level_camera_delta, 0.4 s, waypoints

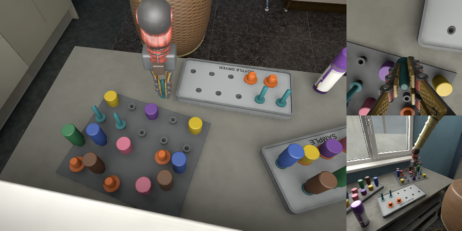R -57 601 452, -1 100 -1, 100 0 -4, 14. Base. Camera 711, -4 86 51, 100 4 0

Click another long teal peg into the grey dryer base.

R594512635501484500495 B500500500
